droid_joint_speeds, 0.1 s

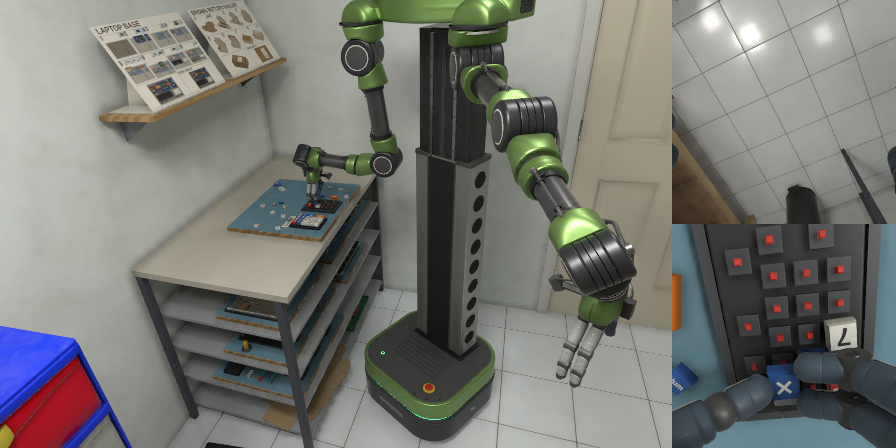R joints 62 -16 111 -40 -93 -95, 150 -501 55, 0 0 -100, 87 50 0, 12, tips 0 -15 129, 12 14 131, -12 14 131. L joints 50 78 3 -31 -107 -52, 468 760 295, 0 0 -100, -100 0 0, 126, tips 0 75 145, 12 -74 147, -12 -74 147. Torso joints 771. Base. Camera 1117 954 906, -51 -70 -49, -77 63 -10

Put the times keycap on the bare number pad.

[0.00, 0.01, -0.07, 0.00, 0.08, 0.01, 1.00, 0.000, 0.000, 0.000, 0.000, 0.000, 0.000, 0.000, 0.000, 0.000, 0.00, 0.00, -0.01, 0.00, 0.00, 0.00, 0.00, 0.000, 0.000, 0.000, 0.000, 0.000, 0.000, 0.000, 0.000, 0.000, 0.000, 0.000, 0.000, 0.00]
